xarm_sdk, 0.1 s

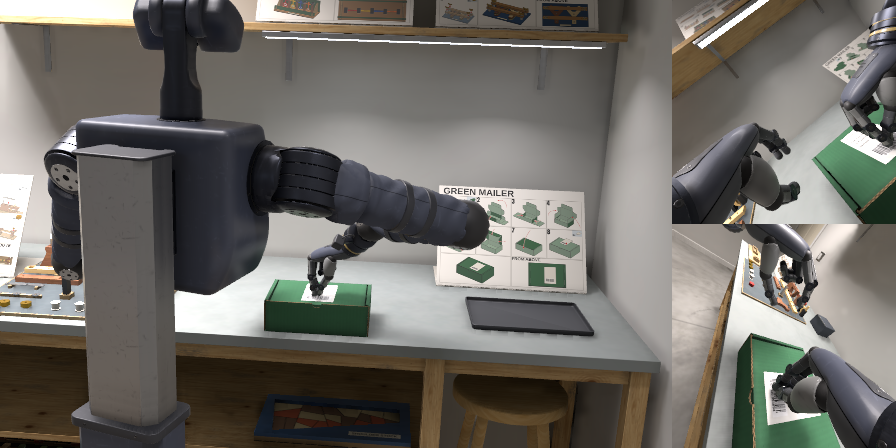R 507 -80 944, 3 14 -99, 24 96 14, 0, tips 15 48 123, 24 52 126, 5 48 124, -10 43 57, -21 42 52. L 464 76 1014, 59 2 -81, -81 -3 -59, 41, tips 15 -19 124, 24 -75 126, 6 -75 125, -10 -40 66, -22 -39 60. Base. Camera -1027 -675 1504, 91 33 -23, 35 -94 3
right.set_servo_cartesian([506.5, -79.9, 944.4, 172.0, 0.0, 165.8])
right.set_gripper_position(0)
right.move_thumb(15.5, 47.6, 123.0)
right.move_index(24.2, 51.7, 125.9)
right.move_middle(5.3, 48.4, 124.2)
right.move_ring(-9.9, 42.6, 56.8)
right.move_little(-21.2, 41.6, 51.6)
left.set_servo_cartesian([463.8, 75.5, 1014.1, -144.2, -0.1, -88.0])
left.set_gripper_position(363)
left.move_thumb(15.1, -18.9, 124.3)
left.move_index(23.7, -74.7, 125.7)
left.move_middle(6.2, -75.2, 125.4)
left.move_ring(-9.9, -39.9, 66.0)
left.move_little(-21.6, -38.7, 59.6)
base.move(0.0, 0.0, 0.0)

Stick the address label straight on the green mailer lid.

right.set_servo_cartesian([506.4, -79.0, 934.7, 172.0, -0.2, 165.8])
right.move_thumb(16.4, 58.7, 118.0)
right.move_index(21.2, 42.0, 122.0)
right.move_middle(5.2, 42.7, 121.2)
right.move_ring(-9.9, 42.6, 57.1)
right.move_little(-21.2, 41.6, 52.6)
left.set_servo_cartesian([464.7, 75.9, 1013.2, -144.2, -0.1, -88.0])
left.set_gripper_position(361)
left.move_thumb(15.3, -18.6, 124.3)
left.move_index(23.7, -74.8, 125.7)
left.move_middle(6.1, -74.7, 125.3)
left.move_ring(-10.0, -39.9, 65.8)
left.move_little(-21.0, -39.1, 59.5)
